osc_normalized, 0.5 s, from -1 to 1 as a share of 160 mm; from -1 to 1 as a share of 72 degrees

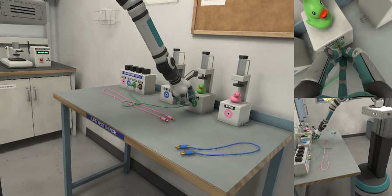R 727 -404 62, 60 -26 -75, -78 0 -62, 9, tips 0 -11 146, 10 -3 145, 9 10 146, -9 10 146, -10 -3 145. Base. Camera -246 -849 358, 78 57 -27, 60 -79 7

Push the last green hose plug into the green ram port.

[0.075, -0.008, 0.020, -0.024, -0.132, 0.030, 1.00, 0.000, 0.011, -0.004, -0.015, 0.007, -0.007, -0.009, -0.008, -0.008, 0.013, -0.015, -0.005, 0.015, 0.006, -0.004, 0.000, 0.000, 0.000]
